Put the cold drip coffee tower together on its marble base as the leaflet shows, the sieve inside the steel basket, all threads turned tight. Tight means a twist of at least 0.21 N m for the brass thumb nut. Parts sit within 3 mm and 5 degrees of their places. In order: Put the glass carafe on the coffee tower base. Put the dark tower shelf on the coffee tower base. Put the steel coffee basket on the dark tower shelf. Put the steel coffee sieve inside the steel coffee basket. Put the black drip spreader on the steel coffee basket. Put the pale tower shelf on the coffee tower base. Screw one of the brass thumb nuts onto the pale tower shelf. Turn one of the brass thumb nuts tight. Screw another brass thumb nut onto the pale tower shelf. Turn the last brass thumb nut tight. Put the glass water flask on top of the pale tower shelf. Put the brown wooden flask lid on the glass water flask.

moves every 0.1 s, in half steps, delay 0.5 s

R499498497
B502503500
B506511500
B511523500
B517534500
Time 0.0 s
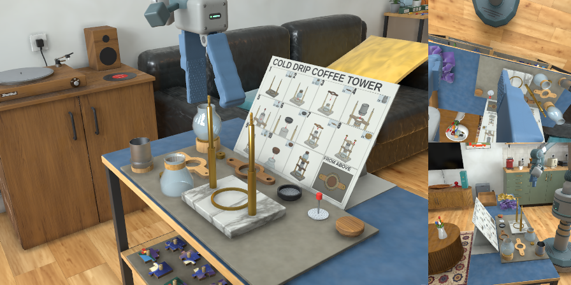C523 R493554419499600500448500585090e444448348

B522544499
B526552499
B529557499
B530560500
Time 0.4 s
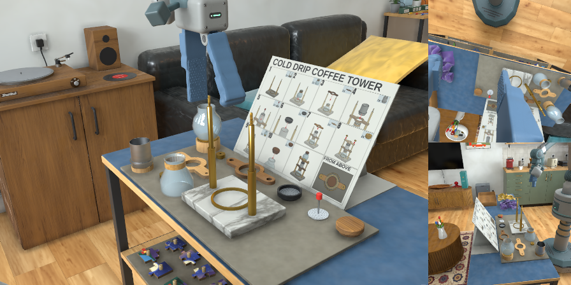C523 R492554423499600500448499585090e443448353

B530561500
B529559499
B528554499
B524547499
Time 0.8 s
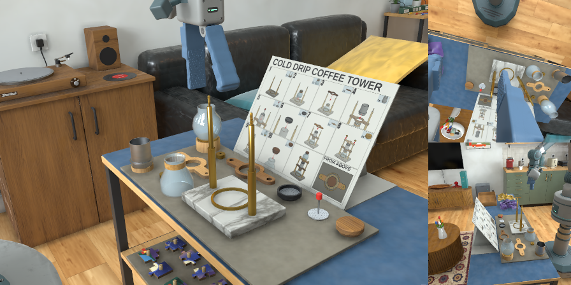C523 R491554442499600500448500585090e442448369

B519539500
B514528500
B508516500
hold
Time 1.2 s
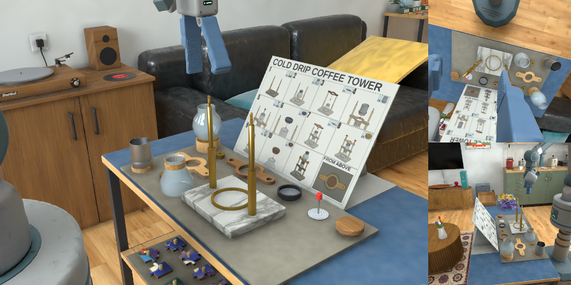C523 R488554472499600499448500585090e439448402

hold
hold
hold
hold
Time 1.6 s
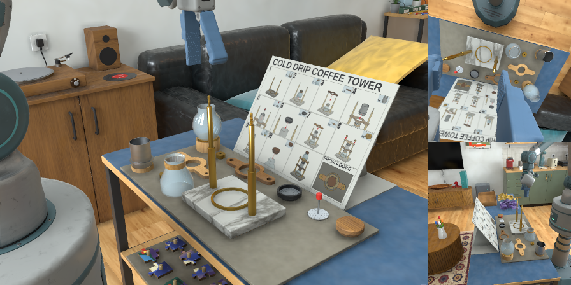C523 R487554486499600499448500585090e438448415

hold
hold
R491514501
R483532504500500500478
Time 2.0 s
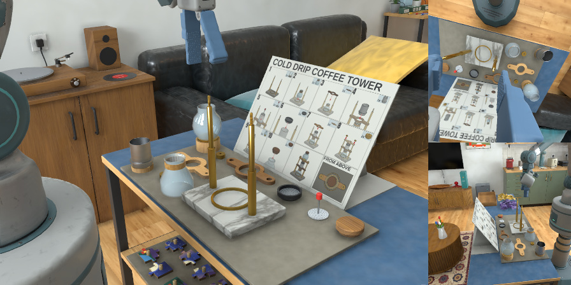C523 R487554486499600500448500586090e438448416

R474554511
R469566513502500501500
R462582519
R459590522
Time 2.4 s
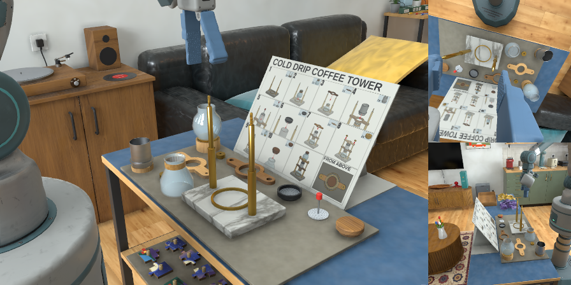C523 R487555486499600500448500586090e438448416

R459596526
R459596526
R461596527504500502500
R461594527
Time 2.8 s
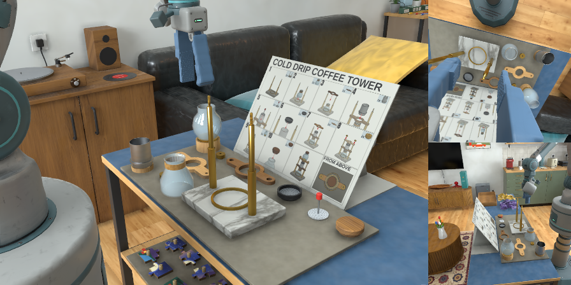C523 R482566488499600500448500586068e439450420

R469584524
R475572518
R485554511503500499500
R491538505
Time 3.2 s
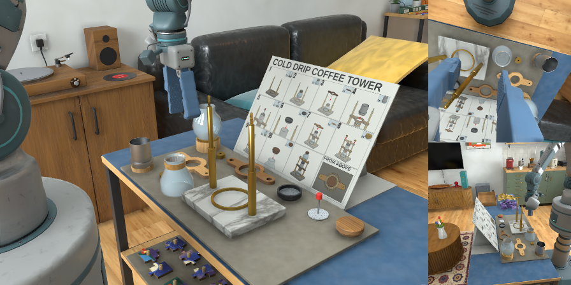C523 R474586494499600499448500586068e442455431

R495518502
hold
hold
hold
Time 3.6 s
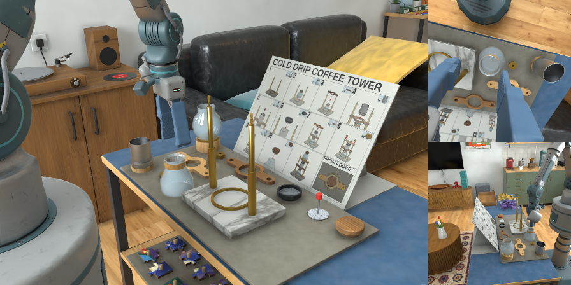C523 R468605499498600500449499586068e445464446

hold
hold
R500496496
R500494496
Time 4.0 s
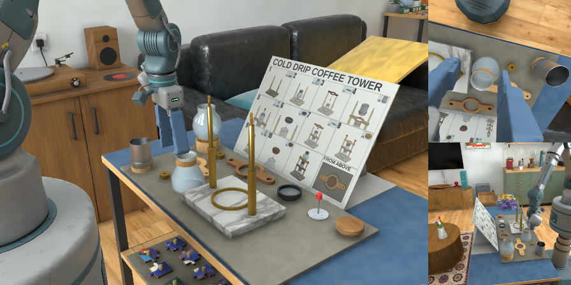C523 R467607500499600501448498586068e445466447

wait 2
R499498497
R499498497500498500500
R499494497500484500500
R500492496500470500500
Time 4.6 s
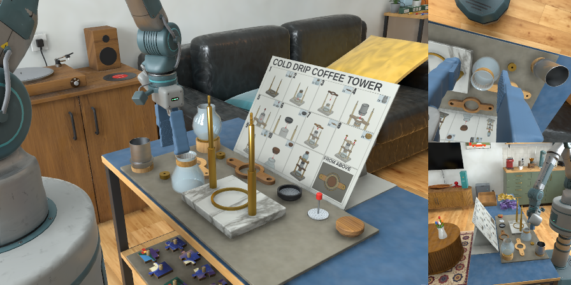C523 R467607499499600501448498586068e445465447

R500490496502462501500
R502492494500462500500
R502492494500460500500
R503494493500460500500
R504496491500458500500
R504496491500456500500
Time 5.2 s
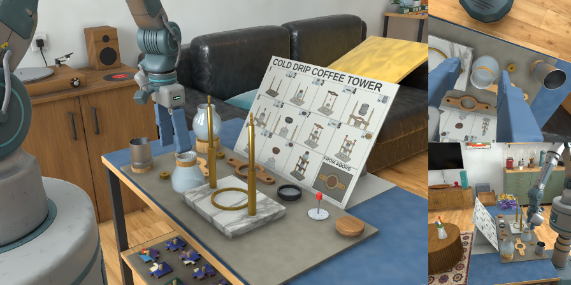C523 R467606499498600501437498578068e445465446

R504498491500454500500
R504498491500454500500
R504500491500456500500
R503500493500458500500
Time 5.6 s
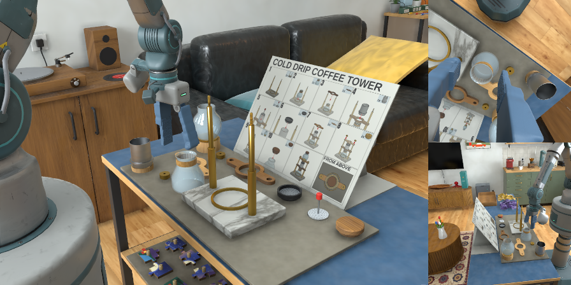C523 R468605498498600501418498557068e445464445

R505502493500460500500
R505502493500462500500
R503504493500468500500
R502504494500474500500
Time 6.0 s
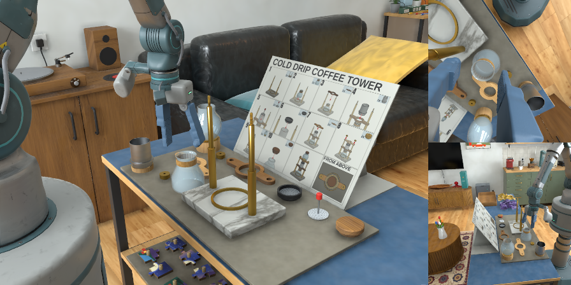C523 R468605497498600501405498531068e446464445

R502504496500484500500
hold
hold
R499496497
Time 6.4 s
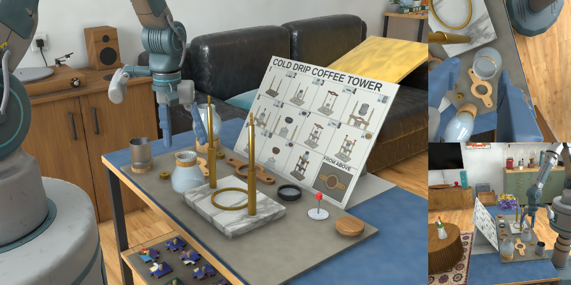C523 R470606496497600500400497499068e447465445

R499500497
R502516496
R503536497
R503544499
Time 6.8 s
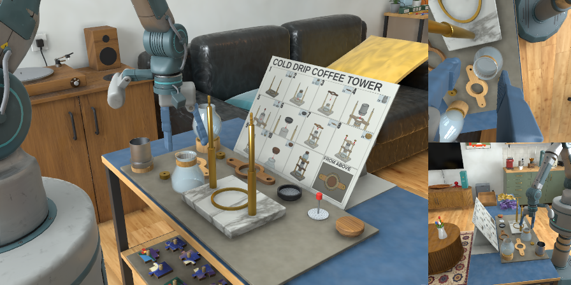C523 R470607496497600500401497489068e447465446

R501540498
R502524496
R503510497
hold
hold
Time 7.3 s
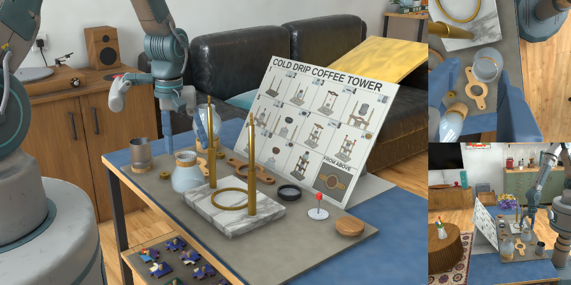C523 R470611496497600500401497489068e448468448

hold
R499498497501500498475
hold
hold
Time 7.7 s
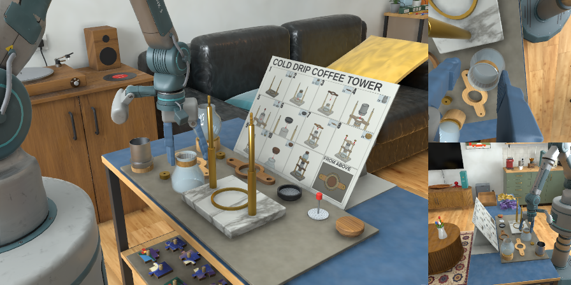C523 R471617496497600500401497489068e450471451

R501496498
hold
hold
hold
hold
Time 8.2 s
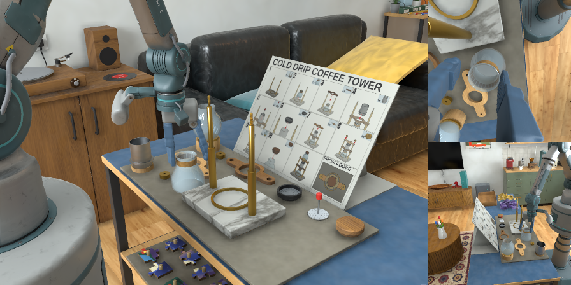C523 R471617496498600500401498489058e450471451

R499484497
R498470495
R495452487
R490444472
R483444446
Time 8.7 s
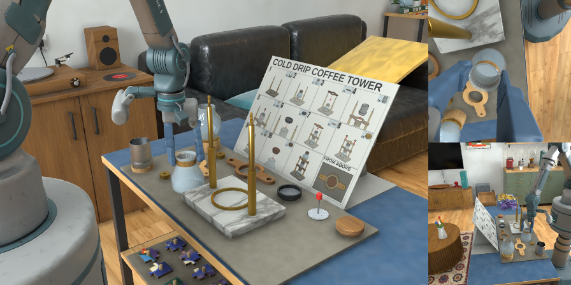C523 R471617496498600500401498489050e450471451

R481454421
R496468403
R518480397
R553492412
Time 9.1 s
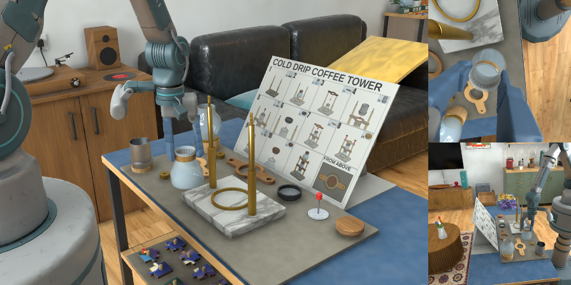C523 R471611494498600500401498489050e448466446

R579500435
R595506463
R596510483
R582512499
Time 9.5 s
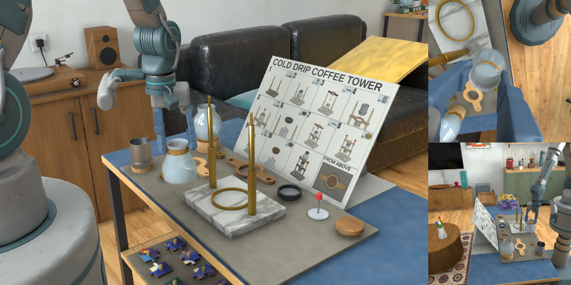C523 R468603481498600501401498489050e445458436

R565514505
R543514507
R524514504
R511508500
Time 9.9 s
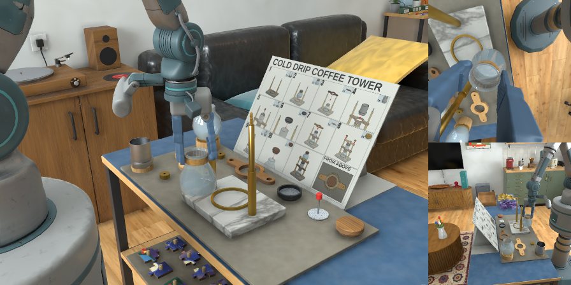C523 R485603467497600501401497489050e455459429

R503502499
hold
hold
hold
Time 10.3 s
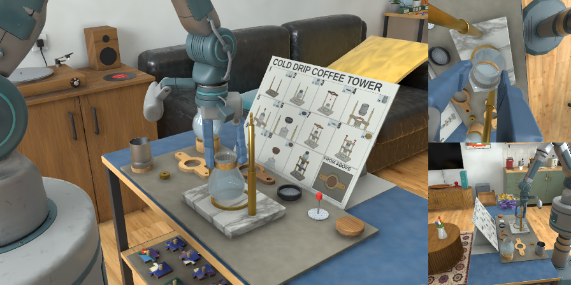C523 R496606468497600500401497489050e461462431

R501502498
R501506498
R501508498
R501506498
R499506497
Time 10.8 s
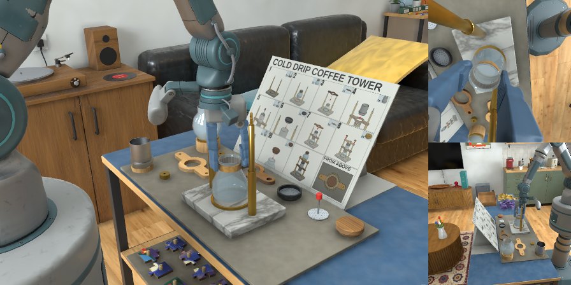C523 R498608469498600500401498489050e462463432

R499506497
R498506499
R498506499
hold
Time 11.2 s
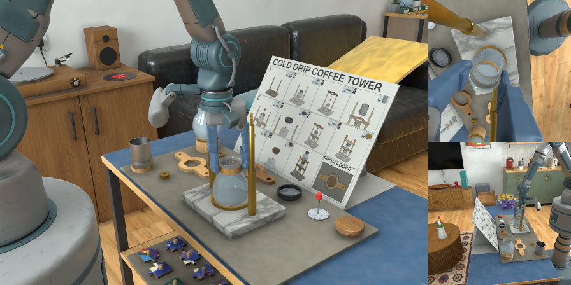C523 R498610469498600500401498489050e463465433

hold
R501498498
hold
R501498498500500500511
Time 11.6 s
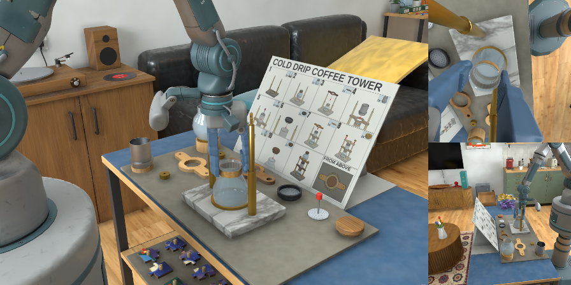C523 R498612469498600500401498489050e464466434

hold
hold
hold
R499496497
R496486498
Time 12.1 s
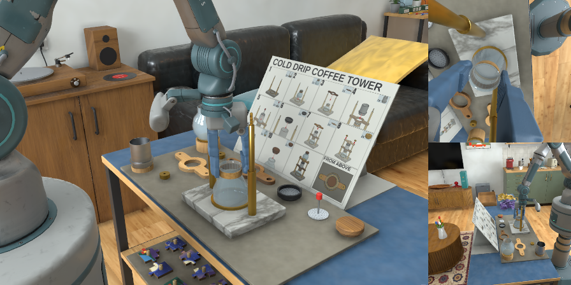C523 R498612469498600500401498489050e465466434

R494470498
R499448502
R508432507501502503520
R526422530500504504500
R543424552500504506500
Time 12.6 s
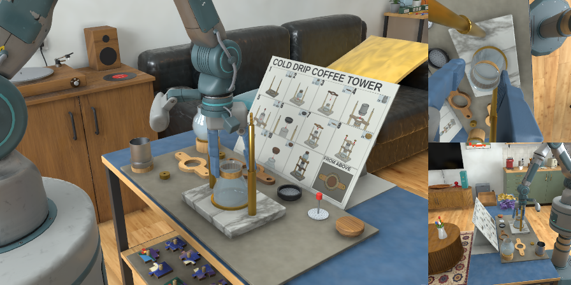C523 R498612469498600500401498489061e464466434

R551444575498502506500
R548468589498504506500
R535502599500504506500
R522532600500504506500
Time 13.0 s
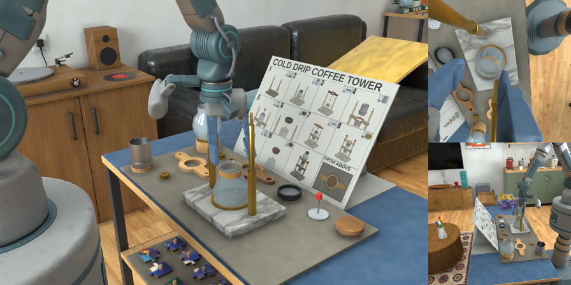C523 R499601470497600501401497490061e460460429

R506560591500504504500
R495576580502504505500
R485588567502504505500
R482594555502504505500
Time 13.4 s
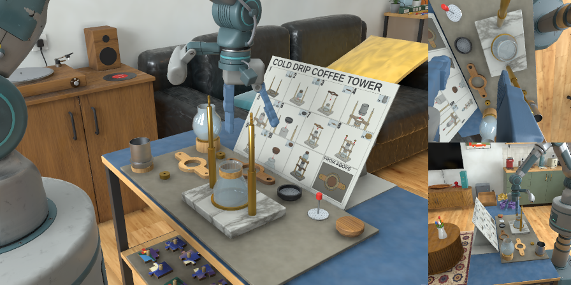C523 R507591484493600500401493492081e462464433

R481592540502502505500
R484582528503502503500
R489564515501502503500
R493546506502502501500
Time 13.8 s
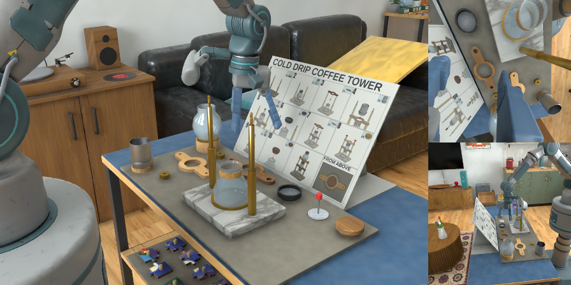C523 R510601503489599499401488495081e469478446

R496524498
hold
R499498497
hold
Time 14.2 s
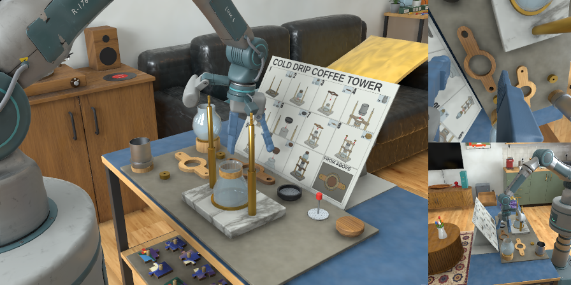C523 R506620512485599499401485497081e472492457

R501500498
R501512498
R501524498
R503530499
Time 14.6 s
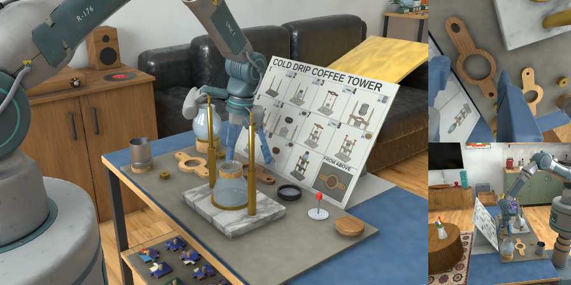C523 R506626513484599500401484498081e474497459

R503526499
R503518497
R503508497
hold
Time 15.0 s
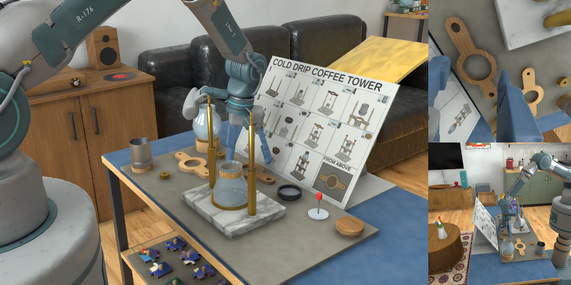C523 R506628513484599500401484498081e474499460

hold
R499496497500500500484
hold
hold
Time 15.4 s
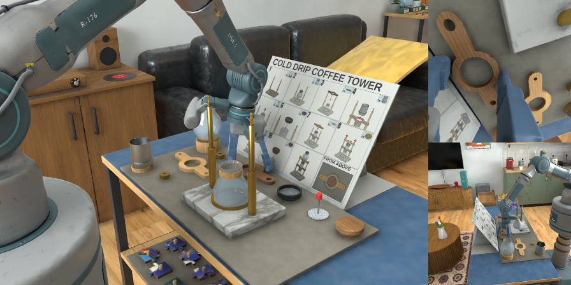C523 R507633514484599500401484498081e476502461

hold
hold
hold
R499486497
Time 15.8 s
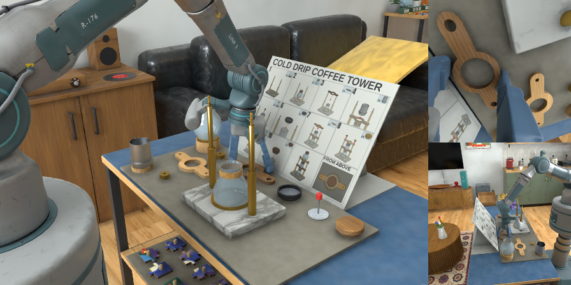C523 R507633514484599500401484498077e476502461

R500470496
R506450492
R509436484
R512420475
R517410464499502502500
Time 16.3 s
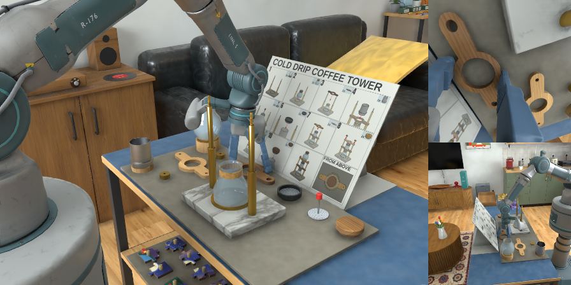C523 R507633514485599500401485498076e475502460

R515402452
R512400444499502502500
R505400441500502500500
R498402436498502499500
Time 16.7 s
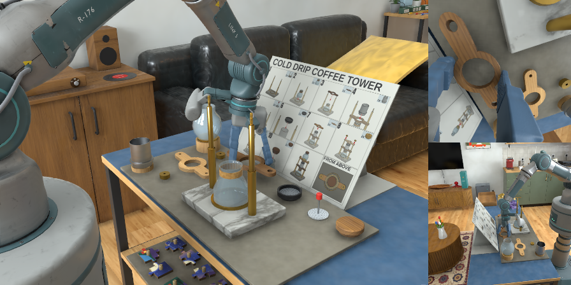C523 R508623512484599500401484498076e474493456

R489404433498502499500
R481408431
R472412430499502502500
R464416429497502501500
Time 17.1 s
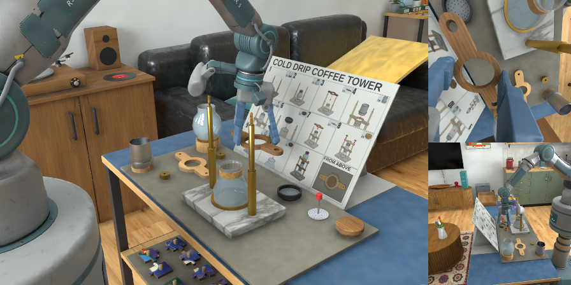C523 R511604502484599501401484499076e471479445

R459424431497502501500
R453434435
R453450446499502502500
R457466457
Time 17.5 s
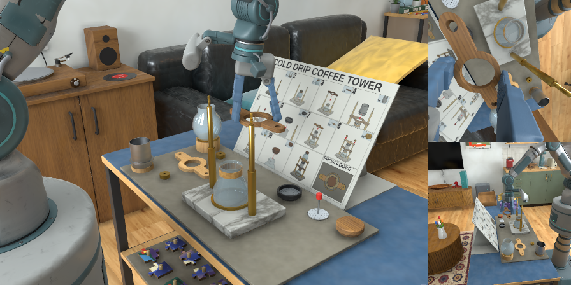C523 R509585489484599501401484501076e463464432

R467486469
R477500478
R487504488
hold
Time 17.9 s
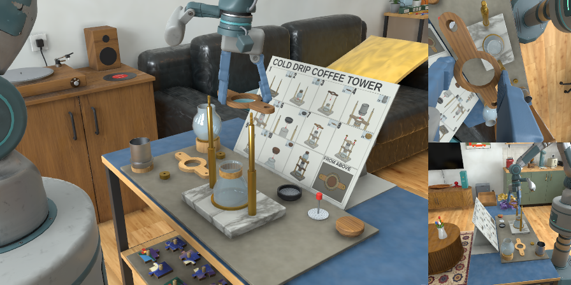C523 R500571476484599501401484502076e452453419

hold
hold
hold
hold
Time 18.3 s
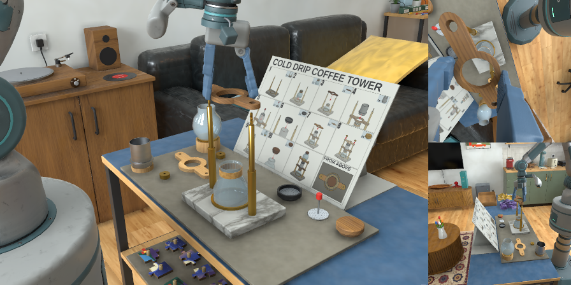C523 R495569470484599501401484503076e448451416

R496498498
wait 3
R501502498501500498500
R501508498502500496500
R501516498
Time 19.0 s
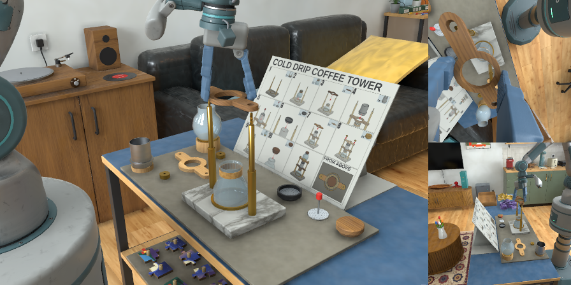C523 R494569470483599501401483503076e448451416

R499520497
R499524497
R499524497
R498518499
R498512499
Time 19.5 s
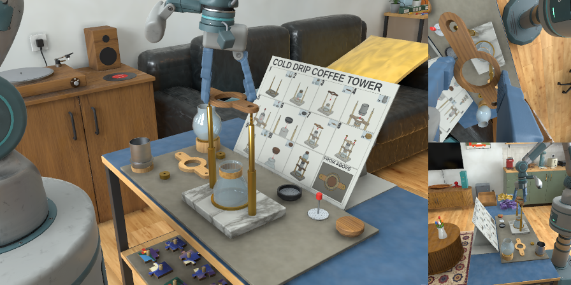C523 R494571470485599501401485503076e448451416

R498506499
R499504497
R499502497
R499504497
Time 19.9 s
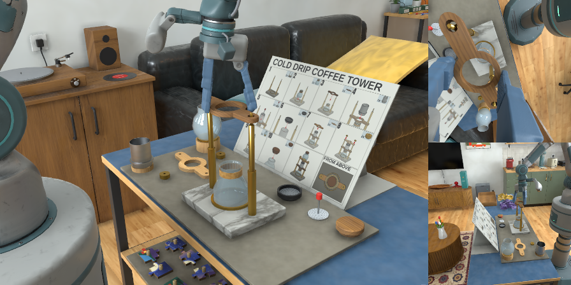C523 R494576470485599501401485503076e450452418

R499504497
R499504497
hold
hold
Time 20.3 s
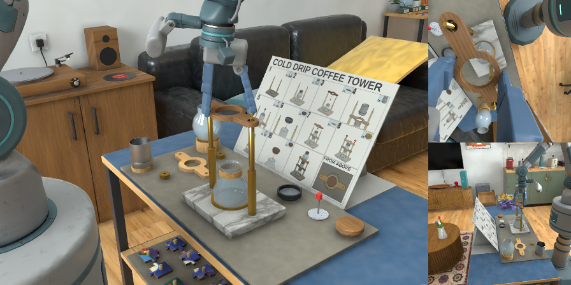C523 R494578470485599501401485503076e451453419

hold
R498510499498500499500
R498524499
R499538497498500499500
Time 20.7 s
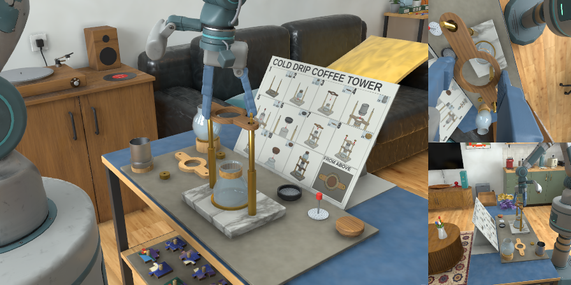C523 R494579470485599501401485503076e451453419

R499542497
R499548497
R496552498
R498552499
R499546497
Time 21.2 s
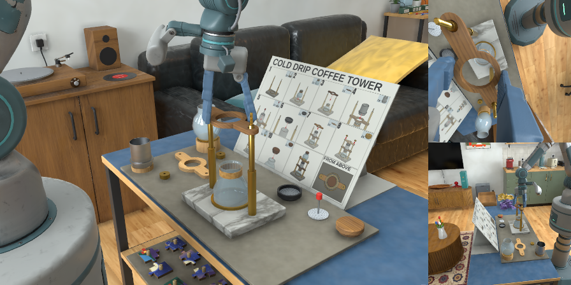C523 R494583470485599500401485503076e454455422

R499538497
R499530497
R499522497
R499516497
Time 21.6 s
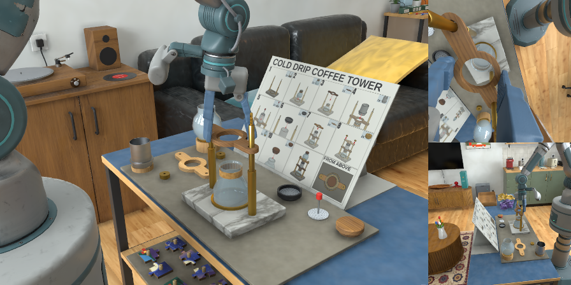C523 R494593470486599500401486503076e457458425

hold
hold
hold
R499500497500500500511
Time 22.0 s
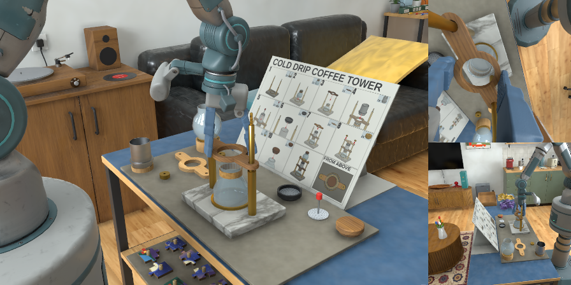C523 R495601470486599500401486503076e462462429

hold
hold
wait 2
R498496499
R498490499
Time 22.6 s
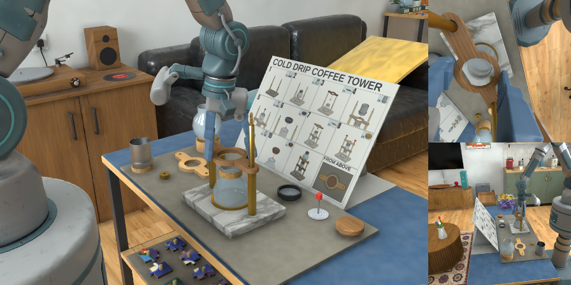C523 R495602470486599500401486503076e462462430

R496478498
R483468495
R459462490501498498500
R428470490500496496483
